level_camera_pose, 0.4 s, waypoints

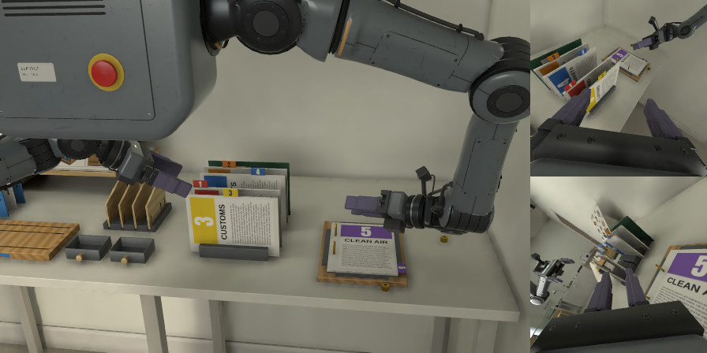R 172 533 1028, -83 15 54, 49 67 56, 26. L -189 435 981, 78 56 26, 32 0 -95, 94. Base. Camera 673, -2 41 91, 100 4 0
R543633507417515554549567556026 L453609495578556526532500405094 B500500500

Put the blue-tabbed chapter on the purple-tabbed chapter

R532627522411531533544538581026
